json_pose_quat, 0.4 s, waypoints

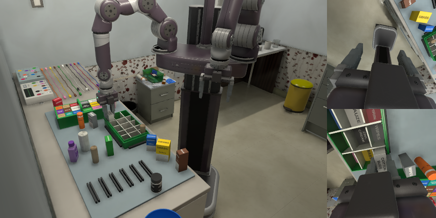R 280 -408 85, 1 1 -100, 77 -64 0, 27. L 336 100 299, 0 0 -100, 0 -100 0, 94. Base. Camera 1185 134 718, -83 -24 -50, -28 96 2
{"right": {"position": [0.280, -0.408, 0.085], "rotation": [0.002, -0.906, -0.424, -0.004], "gripper": 0.027}, "left": {"position": [0.336, 0.100, 0.299], "rotation": [0.001, -1.000, 0.000, 0.001], "gripper": 0.094}, "base": [0.000, 0.000, 0.000]}

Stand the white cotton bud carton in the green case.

{"right": {"position": [0.280, -0.408, 0.084], "rotation": [0.004, -0.906, -0.424, -0.005], "gripper": 0.036}, "left": {"rotation": [0.000, -1.000, 0.000, 0.002]}}
